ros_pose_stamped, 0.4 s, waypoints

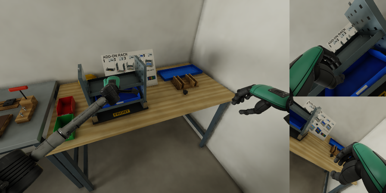R 427 -340 316, 37 12 -92, 88 28 39, 22, tips 15 28 125, 21 65 126, 4 65 125, -13 65 121, -27 67 109. L 671 155 216, 52 12 -84, -84 -11 -53, 22, tips 15 -28 124, 20 -65 125, 4 -65 125, -13 -65 122, -27 -67 109. Base. Head 0 38. Camera 98 0 633, 77 0 -64, 0 -100 0
right_pose: {position: {x: 0.4268, y: -0.3400, z: 0.3157}, orientation: {x: 0.579, y: 0.790, z: 0.160, w: 0.118}}
right_gripper: {position: 0.0217}
right_thumb: {thumb_x: 0.0147, thumb_y: 0.0283, thumb_z: 0.1246}
right_index: {index_x: 0.0206, index_y: 0.0651, index_z: 0.1255}
right_middle: {middle_x: 0.0038, middle_y: 0.0648, middle_z: 0.1250}
right_ring: {ring_x: -0.0129, ring_y: 0.0654, ring_z: 0.1213}
right_little: {little_x: -0.0274, little_y: 0.0672, little_z: 0.1091}
left_pose: {position: {x: 0.6715, y: 0.1549, z: 0.2156}, orientation: {x: -0.728, y: 0.627, z: -0.164, w: 0.226}}
left_gripper: {position: 0.0217}
left_thumb: {thumb_x: 0.0150, thumb_y: -0.0282, thumb_z: 0.1242}
left_index: {index_x: 0.0205, index_y: -0.0650, index_z: 0.1251}
left_middle: {middle_x: 0.0039, middle_y: -0.0649, middle_z: 0.1252}
left_ring: {ring_x: -0.0127, ring_y: -0.0652, ring_z: 0.1219}
left_little: {little_x: -0.0271, little_y: -0.0669, little_z: 0.1094}
base: {forward: 0.0000, left: 0.0000, turn_left: 0.000}
head: {pan: 0.000, tilt: 0.662}

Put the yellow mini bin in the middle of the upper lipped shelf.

right_pose: {position: {x: 0.4269, y: -0.3400, z: 0.3157}, orientation: {x: 0.579, y: 0.790, z: 0.160, w: 0.118}}
right_thumb: {thumb_x: 0.0147, thumb_y: 0.0284, thumb_z: 0.1245}
right_index: {index_x: 0.0202, index_y: 0.0650, index_z: 0.1256}
right_middle: {middle_x: 0.0038, middle_y: 0.0643, middle_z: 0.1250}
right_little: {little_x: -0.0277, little_y: 0.0677, little_z: 0.1091}
left_pose: {position: {x: 0.6632, y: 0.1515, z: 0.2430}, orientation: {x: -0.728, y: 0.627, z: -0.164, w: 0.226}}
left_gripper: {position: 0.0215}
left_thumb: {thumb_x: 0.0148, thumb_y: -0.0281, thumb_z: 0.1242}
left_index: {index_x: 0.0205, index_y: -0.0648, index_z: 0.1251}
left_middle: {middle_x: 0.0039, middle_y: -0.0654, middle_z: 0.1254}
left_ring: {ring_x: -0.0126, ring_y: -0.0657, ring_z: 0.1220}
left_little: {little_x: -0.0270, little_y: -0.0673, little_z: 0.1094}
